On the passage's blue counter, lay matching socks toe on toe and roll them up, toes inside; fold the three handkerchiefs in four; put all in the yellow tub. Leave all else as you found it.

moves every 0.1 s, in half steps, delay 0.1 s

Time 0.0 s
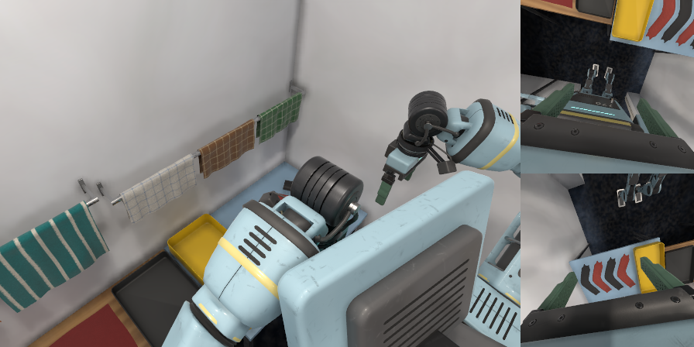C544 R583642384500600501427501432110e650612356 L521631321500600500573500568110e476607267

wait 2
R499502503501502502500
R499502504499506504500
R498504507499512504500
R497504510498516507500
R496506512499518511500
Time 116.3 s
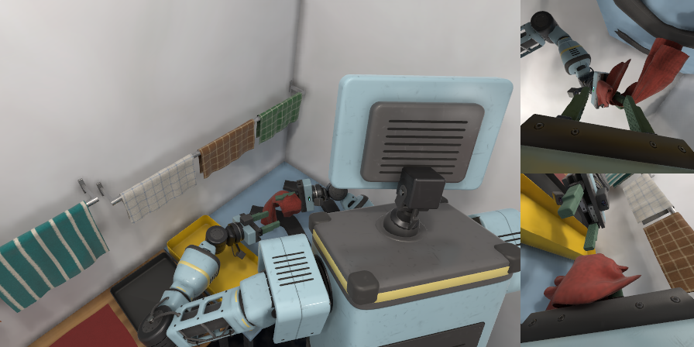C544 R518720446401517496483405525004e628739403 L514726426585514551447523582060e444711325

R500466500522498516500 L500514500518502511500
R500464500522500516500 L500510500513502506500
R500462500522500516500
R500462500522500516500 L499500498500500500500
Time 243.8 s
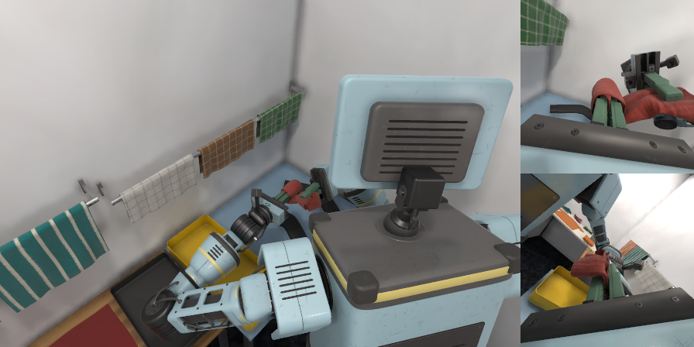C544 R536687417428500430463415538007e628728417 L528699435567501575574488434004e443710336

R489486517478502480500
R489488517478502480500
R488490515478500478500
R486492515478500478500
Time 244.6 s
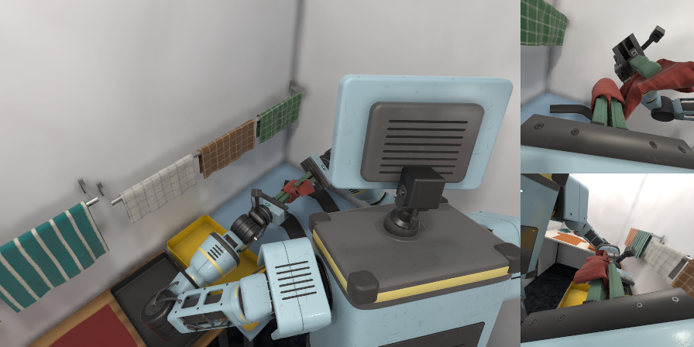C544 R530682424428500430440448561007e625720423 L528699435567501575574488434004e443710336

R488498515480502479500
R492498509487500487500
hold
hold
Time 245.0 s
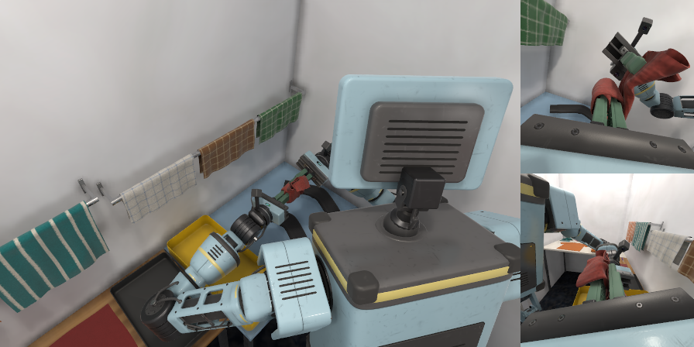C544 R528682427428500430435466567007e623717425 L528699435567501575574488434004e443710336

hold
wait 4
R501500502497500499500
R496498508493500492500 L500502500494500496500
R490498514487500486500 L500502500490500489500
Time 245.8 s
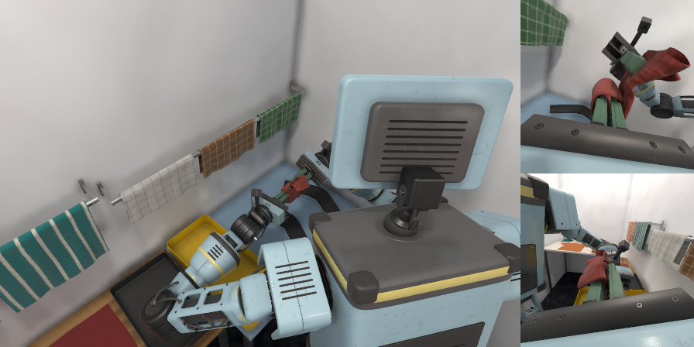C544 R528682427428500430434467568007e623717425 L528699435567502575574487434004e443710336

R486498515483500482500 L500500500489500487500
R487500517482500483500 L500500500487500487500
R489500517482502483500 L500500500487500487500
R489502517483502482500 L500500500489500487500
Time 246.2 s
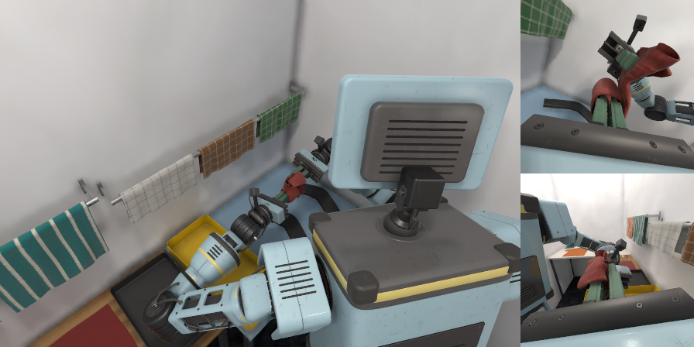C544 R525682430429500430431485571008e621714427 L528699435567502575572474436004e444711335

R489504517483500482500 L500500500489500487500e500498500
R488504515482500483500 L500500500487500487500
R488506515482500483500 L500500500487500487500
R490506514483500482500 L501500497489500487500
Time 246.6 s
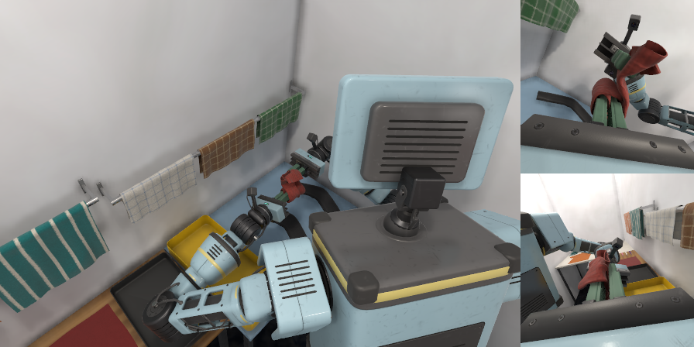C544 R523682434428500430430503572008e619711428 L528699435567502575570462439004e444711335

R492508513483502482500 L501500497489500487500
R492510515483502480500 L500500500489500487500
R492510515481500481500 L500500500487500487500
R492510513482500483500 L500500500487500487500
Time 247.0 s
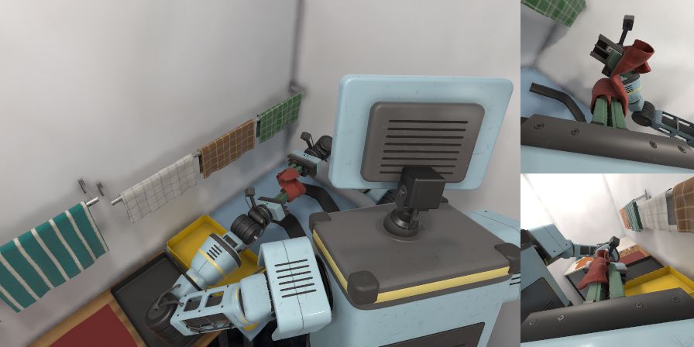C544 R521684437428500430432522570008e618709429 L528699435567502575565450443004e445713335

R491512511483502482500 L501500497489500487500
R491512511483502482500 L501500497489500487500
R493512511483500482500 L501500497489500487500
R493512511482500483500 L500500500489500487500
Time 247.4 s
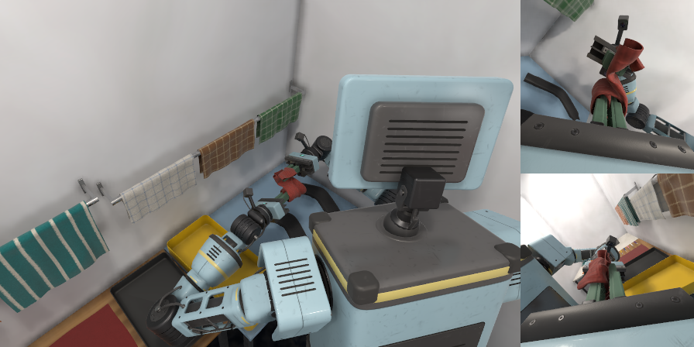C544 R519687439428500430436540566008e616707429 L528699435567502575560439448004e446714334

R495512510482500483500 L500498500489500487500
R497516510483502482496 L502498499489500487500
R497516510483502482497 L501498497489502487500
R497516510483500482500 L501500497489502487500
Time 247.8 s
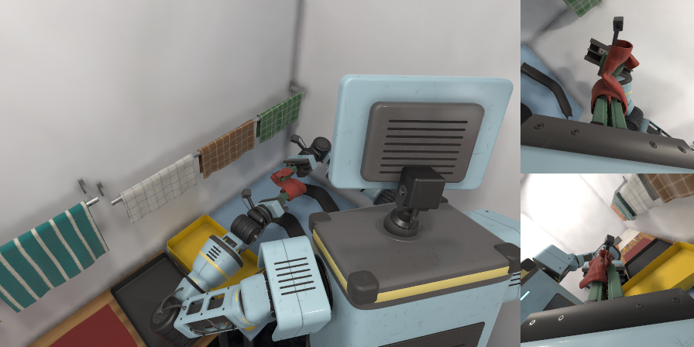C544 R518689441428500430442556559005e615706430 L528699435566502575554429454004e447716334

R499516509483500482500 L501498497489500487500
R498518507483502482500 L501498497489500487500
R500518506483502482509 L501496497489500487500
R500518506483502480500 L501496497489500487500
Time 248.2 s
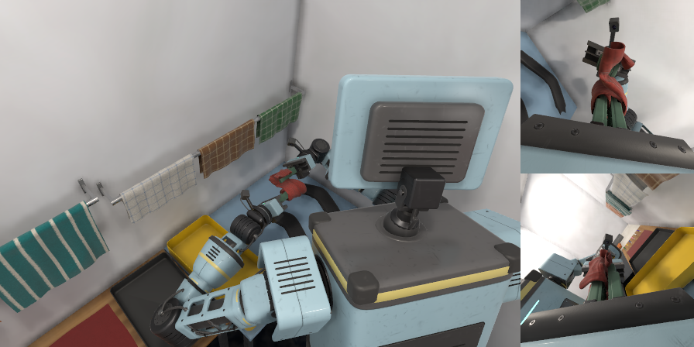C544 R518692442428500430450570551007e614706430 L528699435567502575546421460004e448717334

R500518506483500480509 L501496497489500487500
R502518506483500482500 L501496497489500487500
R504518505483502482509 L501496497489500487500
R504520505483502482500 L503496497489500487500
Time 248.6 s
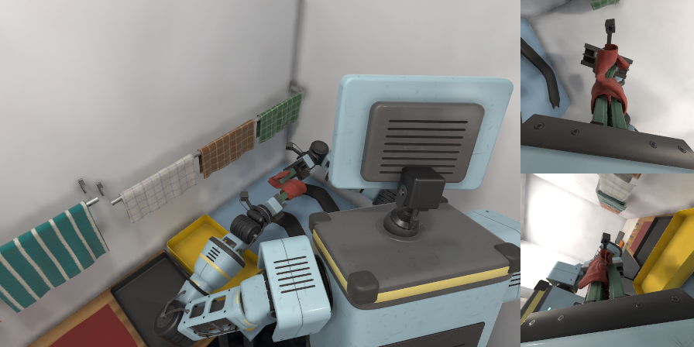C544 R518695442429500430460582540008e614705430 L528699435566502575538413468004e449720334

R505518503483500482509 L501496497491500486500
R505518503483500482509 L501496497492500488500
R503514503490502489509 L499496498496500493500
R501508502496502495509
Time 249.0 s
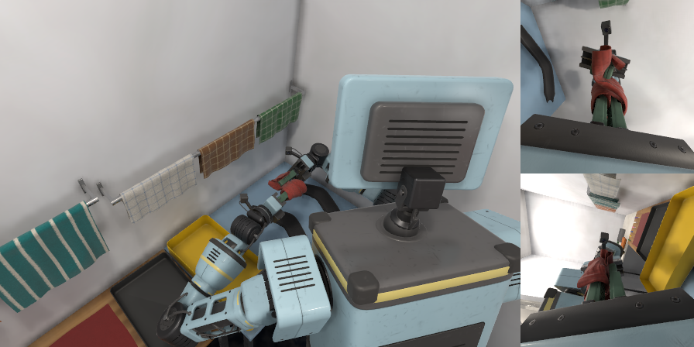C544 R519698442428499430471591529009e615706429 L528699435566502575531408476004e451722333

R501504502501500497509
hold
R501504502503500501509
hold
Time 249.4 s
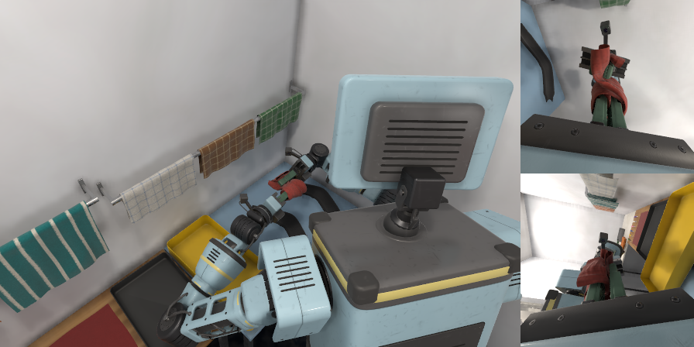C544 R519698443428500430472592529010e615706429 L528699435566502575530408476004e451722333

R503504501500500500509
hold
hold
R501504502502500499509
hold
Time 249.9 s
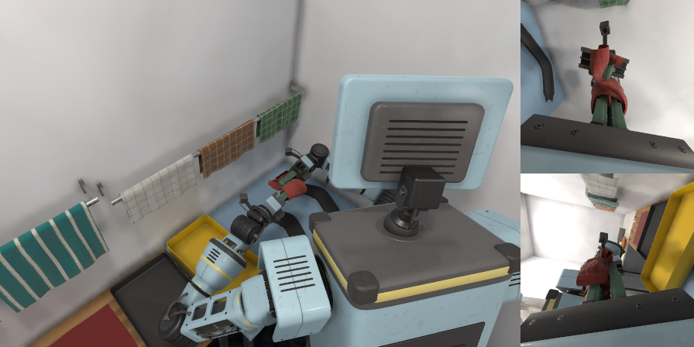C544 R519698442429499430472592528010e615707429 L528699435566502575530408476004e451722333

hold
hold
R501504502503502501509
hold
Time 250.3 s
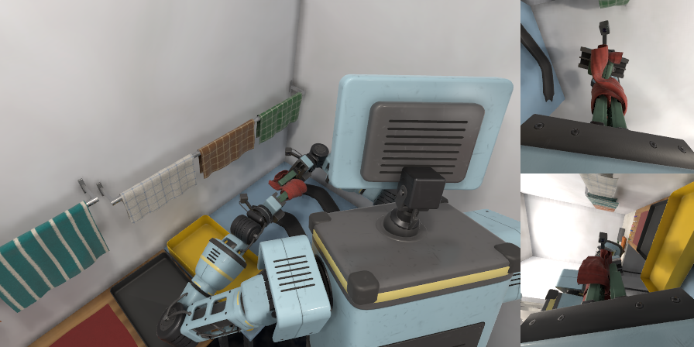C544 R519698443429500430472592528009e615706429 L528699435566502575530408475004e451722333

hold
hold
hold
hold
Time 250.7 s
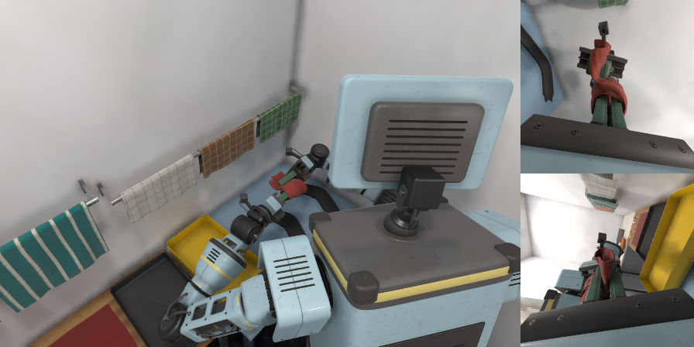C544 R519699443428500431472591529009e615707429 L528699435566502575530408475004e451722333

hold
hold
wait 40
R502500499 L500498500494500494500
L500498500487500487500
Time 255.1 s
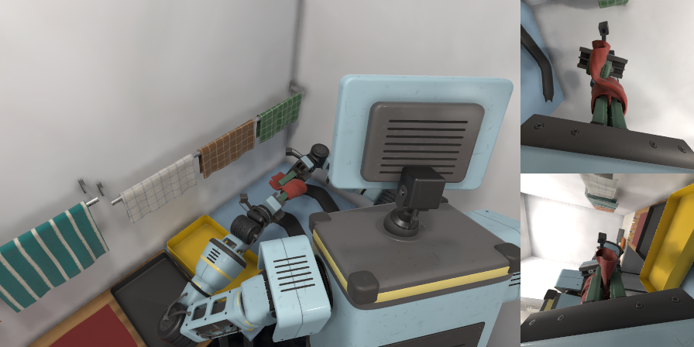C544 R519699443428500431472591529009e615707429 L528699435566502575530408475004e451722333

R502500499 L500500500486500484500
L500500500486500484500
R501498497 L500500500486500484500
L500500500486500484500
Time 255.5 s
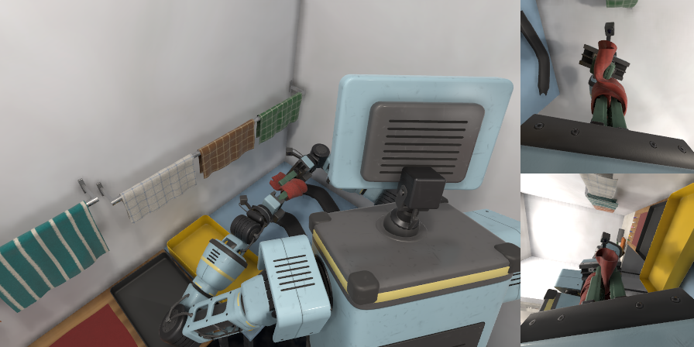C544 R519699443428500431472591530009e616707429 L528699435567502575522404483004e453724333

L500500500486500484500
L500500500487500486500
L500500500
R502498499500500500497 L500500500497500497500
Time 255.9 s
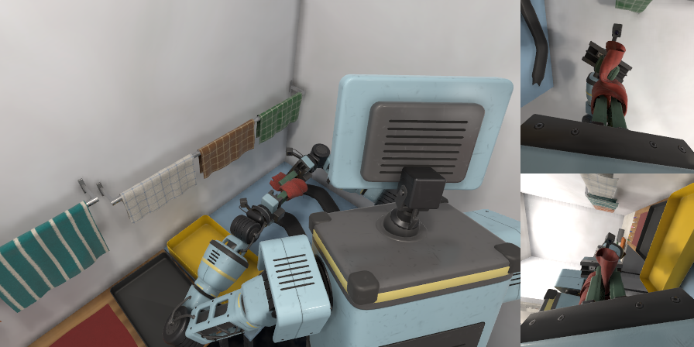C544 R519699442428500431472591530009e616707429 L528699435567502574509401494004e455726333

hold
R500500500
hold
hold
R500500500500498500509
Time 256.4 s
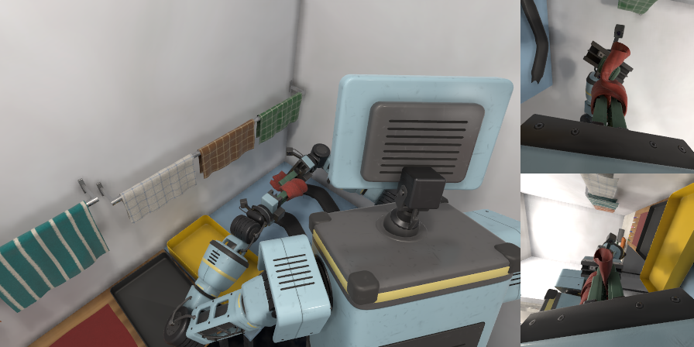C544 R520698442428500431472591530005e616707429 L528699435567502574508400496004e455726333

hold
R500500500500500500509
hold
R500500500500500500509
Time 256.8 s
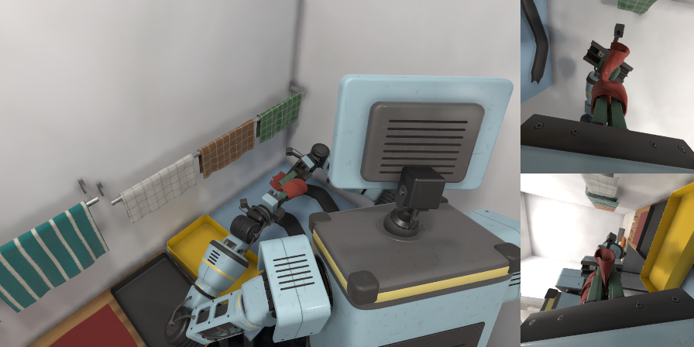C544 R519698442428500430472591529006e616707429 L528699435567502574508400496004e455726333

hold
R500500500500500500509
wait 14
R500500500500500500510
R498500501500500500524
hold
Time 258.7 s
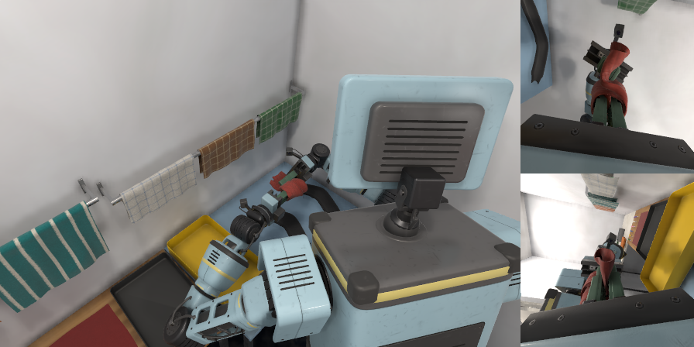C544 R520698442428500430472591529013e616707429 L528699435567502574508400496004e455726333

hold
hold
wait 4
R501500502
hold
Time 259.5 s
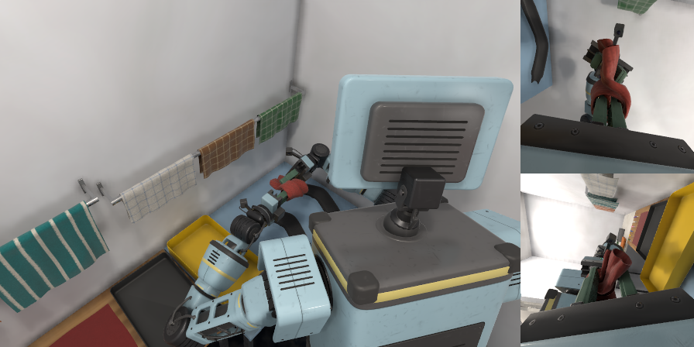C544 R519698442428500430472591529030e616707429 L528699435567502574508400496004e455726333

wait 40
R500500500500500500515
R498498501
hold
hold
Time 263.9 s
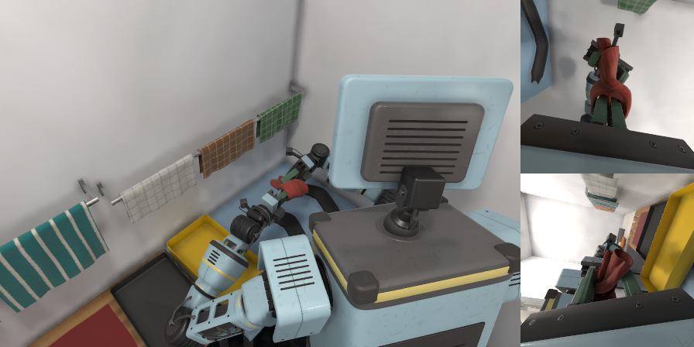C544 R519698443428500430472591529045e615707429 L528699435567502574508400496004e455726333

hold
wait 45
R500500500500500500515
hold
R500498500
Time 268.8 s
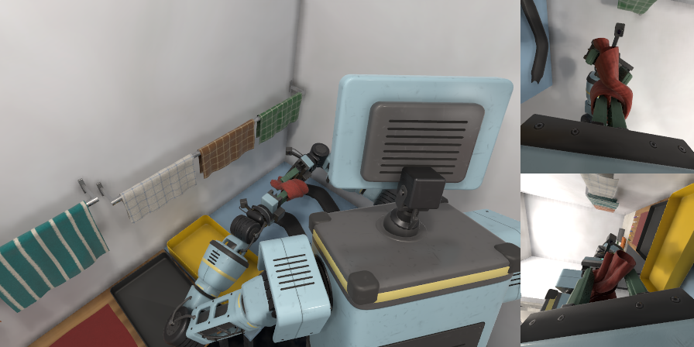C544 R519698443428500430472591529055e615707429 L528699435567502574508400496004e455726333

hold
hold
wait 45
R500500500500500500512
R501498497
